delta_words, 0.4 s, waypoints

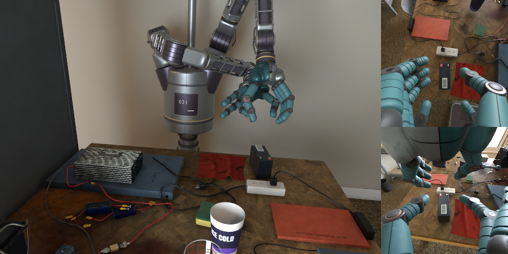R 329 415 1257, 0 39 -92, -100 0 0, 92, tips 0 -62 232, 37 164 207, 0 59 234, -37 164 207. L 337 394 1150, 0 85 -53, -100 0 -1, 91, tips 0 61 232, 37 -59 234, 0 -59 234, -37 -59 234. Camera 666, 1 37 93, 100 -2 0

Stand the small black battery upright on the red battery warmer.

R down 103 near 1 tipaway 0 open 1t500500500i500499500m500501500r500499500 L down 103 tipaway 0 open 1t500500500i500500500m500500500r500500500
